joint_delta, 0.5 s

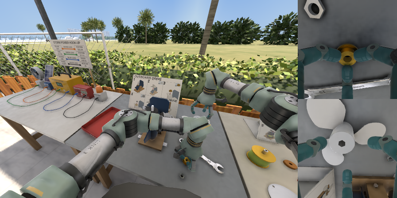R joints 99 29 -97 55 -119 113 31, 638 -276 126, 0 0 -100, -75 66 0, 70, tips 0 -43 145, 37 22 145, -38 22 145. L joints 81 -10 -90 86 -135 111 123, 399 -155 11, 0 0 -100, 45 89 0, 21, tips 0 19 132, 16 -10 132, -16 -9 132. Torso joints 256. Base. Camera 116 7 535, 85 9 -52, 10 -100 0

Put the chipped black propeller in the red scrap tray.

R499497499494500500497499t500500500i499500501m500500500 L498500499496501498497517t500510501i509495501m492495501 B500500500
